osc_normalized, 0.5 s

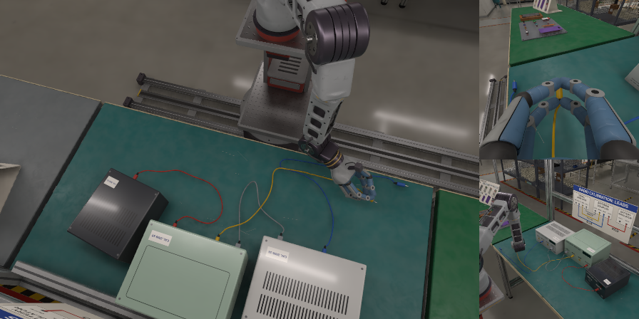R 649 427 89, 30 82 -49, 94 -34 -1, 0, tips 18 -2 146, 18 6 147, -18 8 146, -18 -7 146. Base. Camera 1059 192 1092, -37 -17 -91, -31 95 -6

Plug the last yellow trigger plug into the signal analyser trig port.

[0.221, -0.322, 0.061, -0.010, 0.016, -0.555, 1.00, 0.000, 0.010, -0.013, 0.000, -0.009, -0.022, 0.000, -0.013, -0.022, 0.000, 0.009, -0.022, 0.000, 0.000, 0.000]
